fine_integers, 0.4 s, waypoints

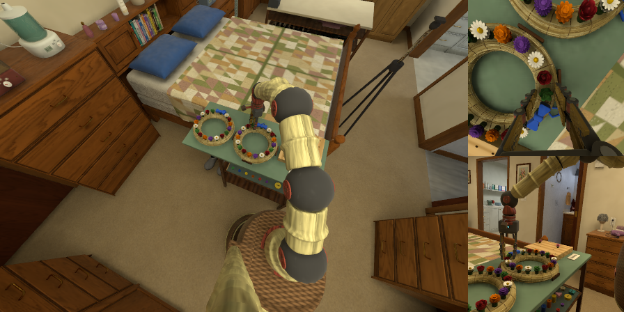R 717 255 864, -1 0 -100, 90 43 -1, 42. Base. Camera 41 212 1717, 43 12 -90, 26 -97 0
71700,25472,86353,-16685,-26563,68,4194,0,0,0

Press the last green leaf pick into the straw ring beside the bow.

71015,25219,89916,-16682,-26558,96,8195,-8,-10,1
